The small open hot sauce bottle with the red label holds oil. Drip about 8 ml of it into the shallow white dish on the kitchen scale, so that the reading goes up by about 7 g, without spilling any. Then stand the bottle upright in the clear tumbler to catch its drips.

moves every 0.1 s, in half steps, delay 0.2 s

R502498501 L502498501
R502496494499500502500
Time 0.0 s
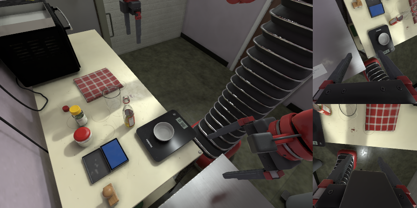C550 R480582411500600500443500582080e522519437 L543587284467593516472474593080e612529292

R498494480497498503500
R493490454494498506500 L504498501
R486486424491496510500e492510458 Le496500501
R480480395485494514500e493516441 Le496500501
R476478373481492519500
R476476361480490523500
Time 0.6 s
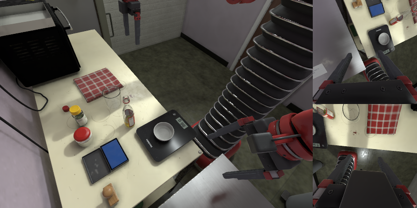C550 R478580404497600496442501582080e521520432 L543587284467593516472474593080e612529292

R480476356477490526500
R484480355475488528500
R491488359472488531500
R493496379472488529500
R499504408478490525500
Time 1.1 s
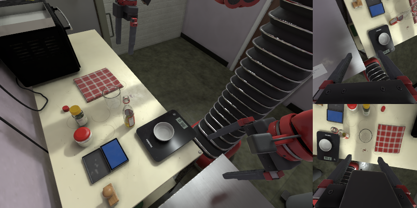C550 R474577376482597482437503577080e523522420 L543587284467593516472474593080e612529291

R501502429481490521500 L501498502
R505508449485492516500e538610430
R505510458485494514500e541620414 Le492500498
R507520458483496514500e554620399
R514544462483498514500e573624391
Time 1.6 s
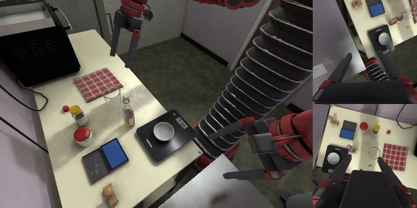C550 R473576359469589467430502571080e529533412 L543587284467593516472474593080e612528291

R520554462483496516500e584612398 L504498501
R526558462481494521500e592602405 L504498501
R535568463478492525500e600612412
R544580467475490528500e606624428 Le494500500
R551588476477490528500e603634452 Le494500500
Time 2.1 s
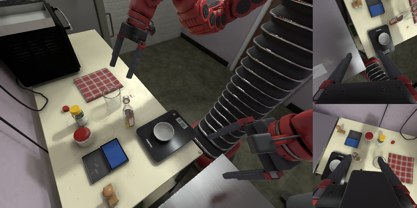C550 R475583350462580454427504568080e544555393 L543587284467593516472474593080e612529292

R551582484479490529500e595628477
R544562493484492524500
R534542498488494517500
R520522502
hold
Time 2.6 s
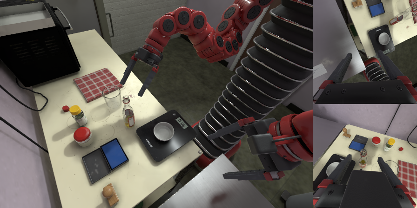C550 R484598346453565440422501563080e562577387 L543587284467593516472474593080e612529292

R502502501499500502500
hold
hold
hold
hold
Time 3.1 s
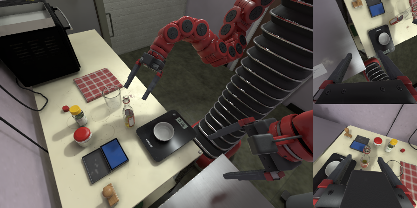C550 R486600345451562438421500562080e564579387 L543587284467593516472474593080e612529292

hold
R503496505
hold
R503496505
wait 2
R495504496500500500494
R485514487500500500479
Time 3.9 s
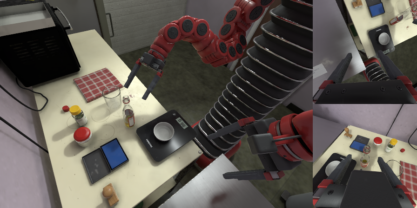C550 R486600346451562438422500562080e564579387 L543587284467593516472474593080e612529292

R471530470
R460544459500500500486
R456548453
R460548454500500500497
R471534466
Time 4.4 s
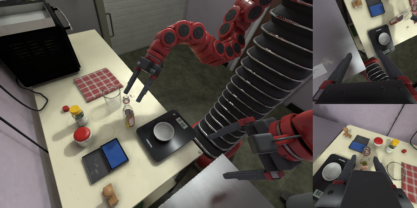C550 R482604342451562439422500562047e561580388 L543587284467593516472474593080e612529292

R481522480498500501500
R490508491
hold
R500500500
R500498500500500500460
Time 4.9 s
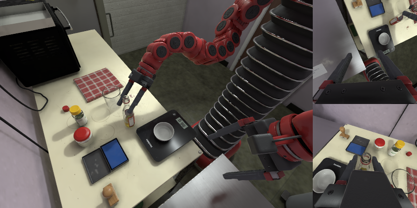C550 R476611335451562438422500562044e556583389 L543587284467593516472474593080e612529292

R502498501500500500460
R502498501500500500460
R501498502500500500460
R501498502500500500473
hold
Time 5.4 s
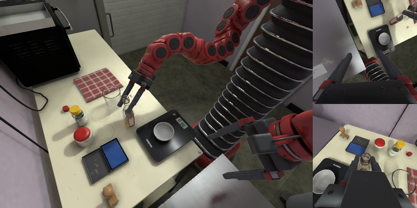C550 R476612335451562438422500562027e556583389 L543587284467593516472474593080e612529292

hold
hold
hold
hold
hold
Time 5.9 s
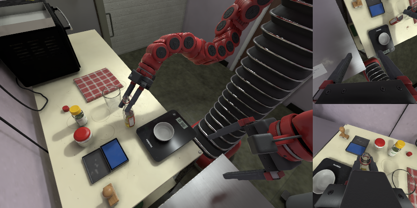C550 R476612335451562438422500562021e556583389 L543587284467593516472474593080e612529292

hold
R500496500
hold
hold
R502496501
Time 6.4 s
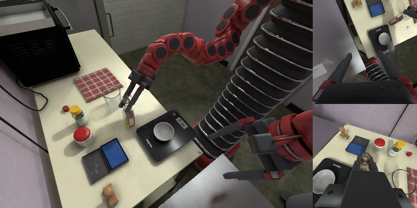C550 R476612335451562439422500562021e556583389 L543587284467593516472474593080e612529292

hold
hold
R501486502
R501472502
R501450502
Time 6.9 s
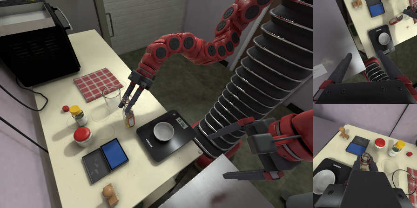C550 R476612334451562438422500562021e556583389 L543587284467593516472474593080e612529292

R504434501
R504434501
R501444502
R501462502
hold
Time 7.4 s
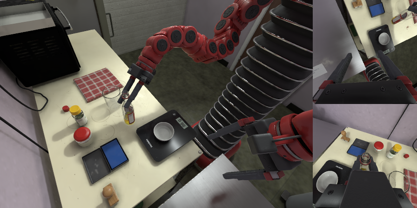C550 R476603334452562439422500562021e555578388 L543587284467593516472474593080e612529292

R501490502
hold
hold
R506492502499502498500
R513488498499504491500
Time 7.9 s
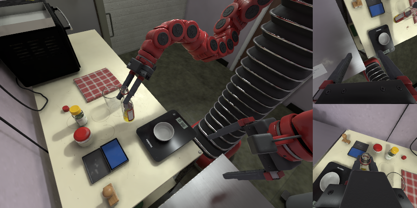C550 R476599335451562438422500562021e554576388 L543587284467593516472474593080e612529292

R527482494497510482500
R538476491496514474500
R550474486494518465500e500468479 Le494500500
R560474483494520458500
R562478481493524454500
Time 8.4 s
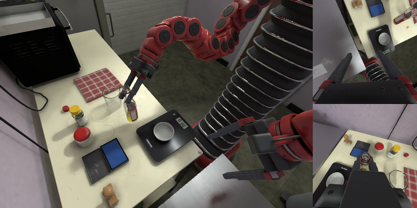C550 R480597333454565440425509566021e555572385 L543587284467593516472474593080e612529292

R564484482494524452500
R562492481494524452500
R563502480494524452500e491484489
R563514480492524451500
R563522478492524451500
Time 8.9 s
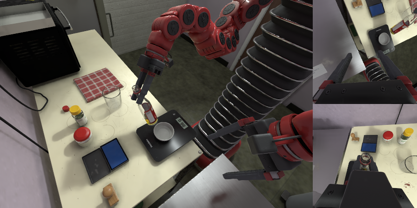C550 R490594330466574443441530575021e556566382 L543587284467593516472474593080e612529292

R563528480492524451500
R561534479494524452500
R561542479494524452500e495520503
R561548477494524452500
R559554478491524453500
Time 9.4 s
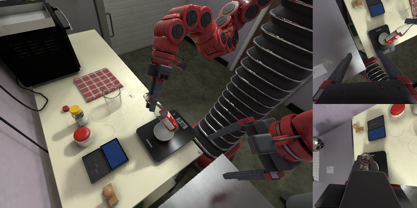C550 R503599324483580443470551581021e556566380 L543587284467593516472474593080e612529292

R560558476491524453500
R557560478492524451500
R555558477492522451500e488538517
R553558477492522451500e486540517 Le497498497
R551556478491524453500
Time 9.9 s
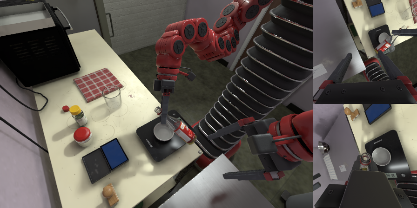C550 R513610320498580441498559580021e557571381 L543587284467593516472474593080e612529292

R548554479493522456500
R545550483494520458500
R533538487495516469500
R521524492496512478500
R514512496498506487500
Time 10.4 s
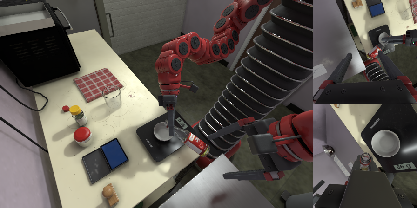C550 R523622315513576436529559576021e556579384 L543587284467593516472474593080e612529292

hold
hold
hold
R501496502
hold
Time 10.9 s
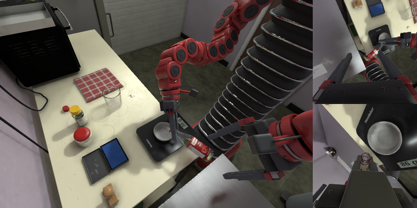C550 R526625313517573434539556573021e555581386 L543587284467593516472474593080e612529292

R501496502498500499500
R501498502
R501498502497500497500
R503500503495500494500
R503500503494500492500
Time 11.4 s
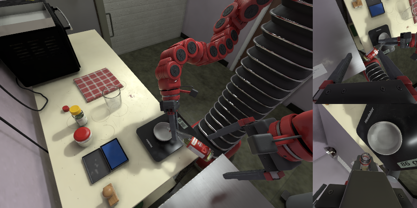C550 R526625313517573434539556573021e555581386 L543587284467593516472474593080e612529292

R503502503493500489500
R504502501493500489500
R504502501493500489500
R502502501491500489500
R502500501491500489500
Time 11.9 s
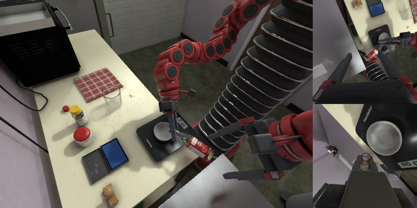C550 R526626313521570432542557571021e552583389 L543587284467593516472474593080e612529292

R501500502491500489500
R505500504493500489500
R503498503494500492500
R503494503494500492500
hold
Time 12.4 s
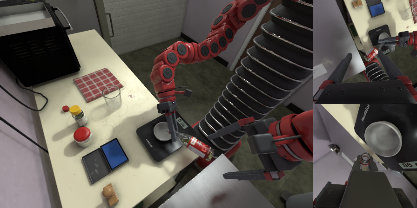C550 R526627313525565428546557568021e549584392 L543587284467593516472474593080e612529292

R501494502495500494500
R504494501495500494500
hold
R504494501
hold
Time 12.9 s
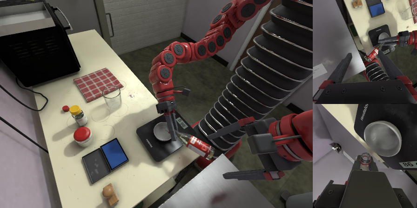C550 R526627313528562427548557566021e547584394 L543587284467593516472474593080e612529292

hold
hold
hold
hold
hold
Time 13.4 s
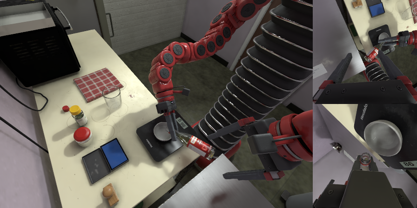C550 R526626313529561426549557566021e547584394 L543587284467593516472474593080e612529292

hold
hold
hold
hold
hold
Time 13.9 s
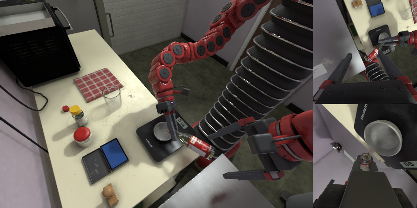C550 R526626313529561426549557566021e547584394 L543587284467593516472474593080e612529292

hold
hold
hold
hold
R501496502499500498500
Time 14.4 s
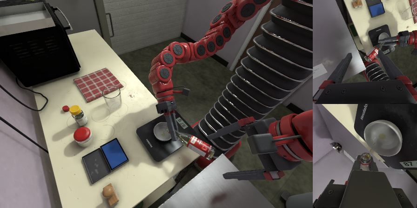C550 R526626313529561426549557566021e547584394 L543587284467593516472474593080e612529292

hold
R501496502497500497500
hold
hold
hold
